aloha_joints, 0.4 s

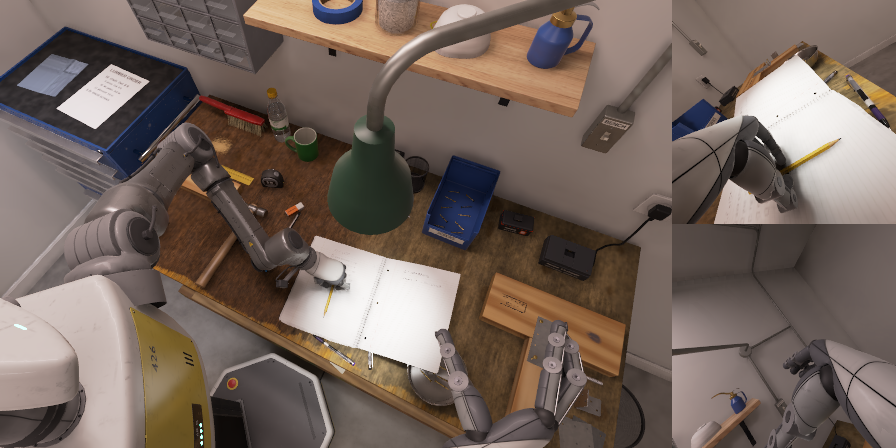R joints 42 45 -1 138 -141 64 -77, 542 -84 616, 42 90 -14, 87 -36 33, 104, tips 9 -10 133, 25 112 135, 7 113 135, -11 113 131. L joints 17 66 -76 120 -8 -38 69, 416 242 11, 2 -1 -100, -87 50 -2, 7, tips 17 -35 123, 18 -68 124, 7 -48 74, -11 -45 66. Torso joints 923. Camera 359 -116 1055, 11 47 -88, 95 -32 -5
[0.295, 1.146, -1.327, 2.096, -0.141, -0.655, 1.211, 0.07, 0.017, -0.035, 0.123, 0.018, -0.068, 0.124, 0.007, -0.048, 0.074, -0.011, -0.045, 0.066, 0.726, 0.782, -0.018, 2.408, -2.458, 1.118, -1.341, 1.00, 0.009, -0.010, 0.133, 0.025, 0.112, 0.135, 0.007, 0.113, 0.135, -0.011, 0.113, 0.131, 0.923]

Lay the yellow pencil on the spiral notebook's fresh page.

[0.306, 1.196, -1.314, 2.184, -0.125, -0.693, 1.209, 0.15, 0.016, -0.028, 0.123, 0.017, -0.075, 0.124, 0.007, -0.047, 0.080, -0.011, -0.044, 0.070, 0.726, 0.782, -0.017, 2.408, -2.457, 1.118, -1.340, 1.00, 0.009, -0.010, 0.133, 0.025, 0.112, 0.135, 0.007, 0.113, 0.135, -0.011, 0.113, 0.131, 0.923]
